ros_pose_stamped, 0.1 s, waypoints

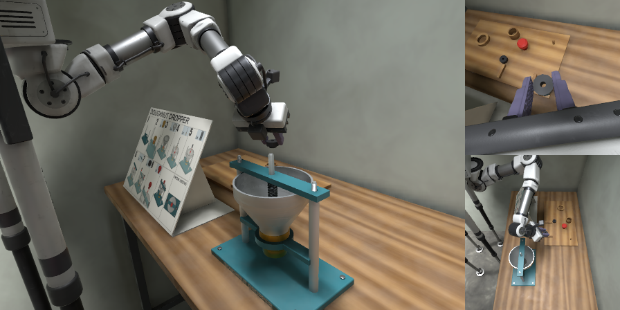R 564 -372 212, 71 17 -69, 23 -97 0, 29. Base. Camera -11 -739 399, 72 62 -31, 63 -77 -8
pose: {position: {x: 0.5643, y: -0.3719, z: 0.2123}, orientation: {x: -0.912, y: -0.109, z: -0.392, w: 0.046}}
gripper: {position: 0.0286}
base: {forward: 0.0000, left: 0.0000, turn_left: 0.000}

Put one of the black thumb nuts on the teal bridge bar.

pose: {position: {x: 0.5168, y: -0.4090, z: 0.2412}, orientation: {x: -0.919, y: -0.001, z: -0.395, w: 0.000}}
gripper: {position: 0.0000}
base: {forward: 0.0007, left: 0.0006, turn_left: 0.000}
